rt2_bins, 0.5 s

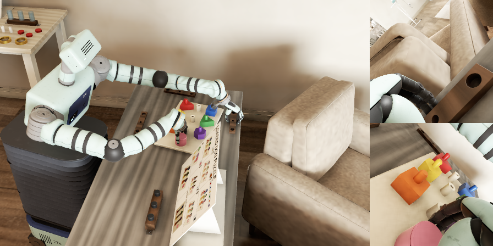R 589 113 48, 1 0 -100, 2 100 0, 47, tips 13 7 105, 18 67 105, 3 66 105. L 780 354 12, 0 0 -100, -98 -19 0, 35, tips 13 -15 104, 18 -63 105, 3 -63 105. Base. Camera 1057 -1238 1260, -25 74 -62, 95 32 1

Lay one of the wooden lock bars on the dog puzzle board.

0 128 128 128 128 128 128 69 128 119 128 128 136 128 128 137 128 128 128 128 128 128 128 216 128 127 128 128 130 128 128 130 128 128 128 128
